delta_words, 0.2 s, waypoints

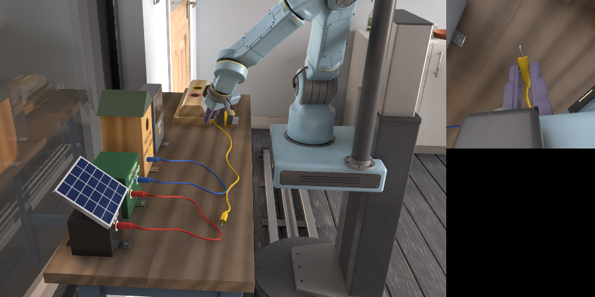R -35 480 1226, -33 88 33, 71 0 70, 11. Base. Camera 553, 1 43 91, 100 -2 0

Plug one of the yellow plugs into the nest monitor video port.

R left 12 down 1 near 3 ccw 13 close 11
